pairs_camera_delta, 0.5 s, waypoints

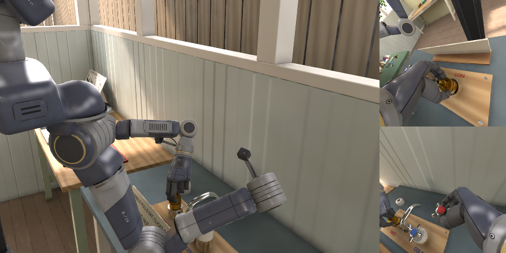R 160 198 953, -42 46 78, 80 -21 56, 12, tips 15 28 124, 16 64 125, 6 45 62, -10 43 55, -22 42 51. L -50 242 1194, 1 94 34, 27 -33 90, 33, tips 16 -22 124, 24 -71 125, 6 -70 124, -10 -43 56, -22 -42 51. Base. Camera 740, 0 -94 -35

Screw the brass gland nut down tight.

R: position x=+0 y=+0 z=+0 grip=-12 thumb thumb_x=+5 thumb_y=+38 thumb_z=-17 index index_x=+6 index_y=-37 index_z=-20 middle middle_x=+0 middle_y=+0 middle_z=+0 ring ring_x=+0 ring_y=+0 ring_z=+0 little little_x=+0 little_y=+0 little_z=+0 | L: position x=+0 y=+0 z=-1 rotation rx=+0.0 ry=+8.3 rz=+3.0 grip=+11 thumb thumb_x=+0 thumb_y=+6 thumb_z=+0 index index_x=+0 index_y=-6 index_z=+0 middle middle_x=+0 middle_y=-6 middle_z=+0 ring ring_x=+0 ring_y=+1 ring_z=+2 little little_x=+0 little_y=+1 little_z=+1 | base forward=+0 left=+0 turn_left=+0.0
